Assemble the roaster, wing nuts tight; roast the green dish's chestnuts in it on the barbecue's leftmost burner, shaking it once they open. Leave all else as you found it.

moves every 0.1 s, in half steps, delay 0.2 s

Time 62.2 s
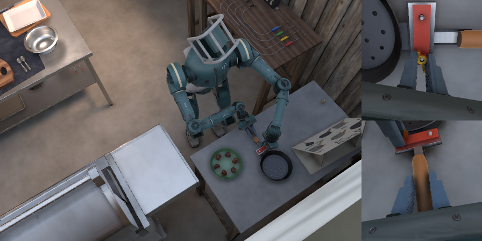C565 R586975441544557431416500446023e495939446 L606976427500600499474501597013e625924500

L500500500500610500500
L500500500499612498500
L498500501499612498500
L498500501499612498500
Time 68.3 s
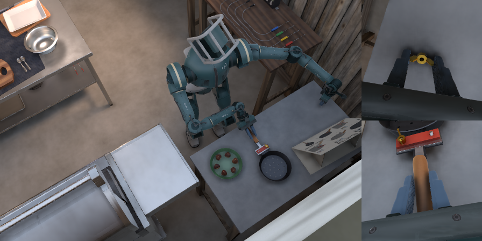C565 R586975440544558431416501446023e494939446 L705987505500600500432500426034e650923556

hold
L502478499
L500454497
L490434491500494500500
L472426479500486500500
L441438458501474502500
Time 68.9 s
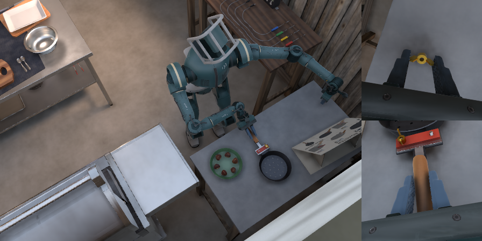C565 R586975440544558431416501446023e495939446 L705980505501600500433500426034e650922556

L415456435501464502500
L402466426501458502500
L400466424500456503500
L400468424500456503500e499494467
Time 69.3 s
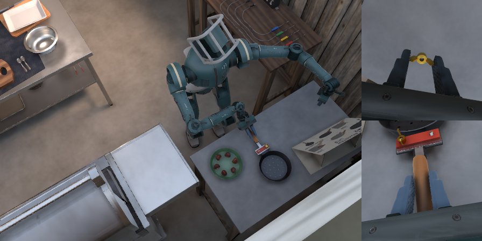C565 R586975440544558431416501446023e495939446 L691968494501600500450501413034e650919557

L400472424501456502500e499488454
L400476424501454502500e495492450
L400480424498454501500e493500441
L399486425498456501500
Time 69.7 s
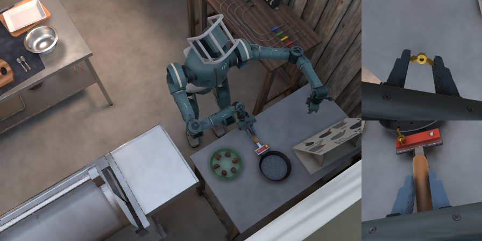C565 R586975440544558431416501446023e495939446 L670961478501600501482501402034e650917550

L399492425501456502500
L400496424501454502500
L402502423500454500500
L400508424498456501500
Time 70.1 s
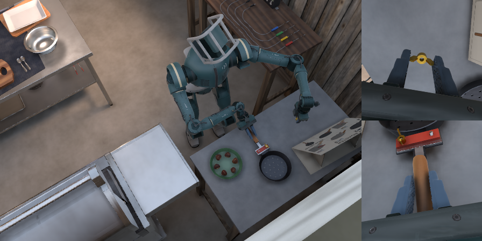C565 R586975440544558431416501446023e495939446 L648958461500600501515501401034e648918536

L400514424498456501500
L400520424500456500500
L400524424500456500500
L400526424498454501500
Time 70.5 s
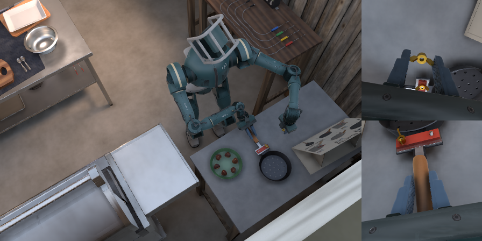C565 R586975440544558431416501446023e495939446 L626960444500600500547500412034e640919519

L400526424498454501500
L400526424498456501500
L407526429500460500500
L443516456499474498500
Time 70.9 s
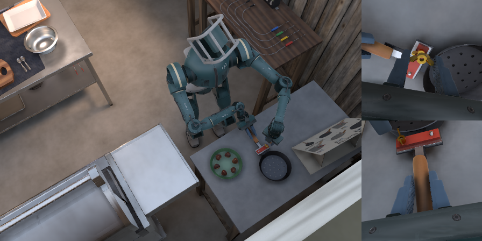C565 R586975440544558431416501446023e495939446 L604966427500600500574501432034e626921501

L482504484
hold
hold
hold
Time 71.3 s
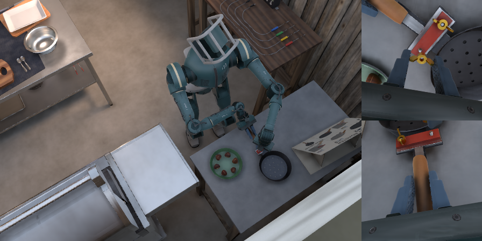C565 R586975440544558431416501446023e494939446 L594969419500600500583500445034e614922491

hold
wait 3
L497512500501496502500
L494526499501492502500
L494528499500492500500
